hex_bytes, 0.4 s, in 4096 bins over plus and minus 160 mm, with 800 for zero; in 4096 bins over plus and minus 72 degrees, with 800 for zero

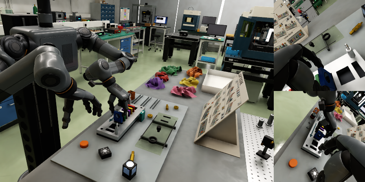R -171 360 562, -1 100 -1, 54 1 84, 96, tips 17 -13 122, 29 106 123, 6 107 125, -18 107 121. L -50 454 774, 0 100 1, -96 0 28, 24, tips 17 -17 123, 26 -71 124, 6 -45 64, -14 -43 57. Base. Camera 545, 3 40 92, 100 -7 0

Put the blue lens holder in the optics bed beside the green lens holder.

8008008008008008000008008008008008008008008008008008008007FD7E881B8047E97E8E73800800800800800800800800800800800800800800800
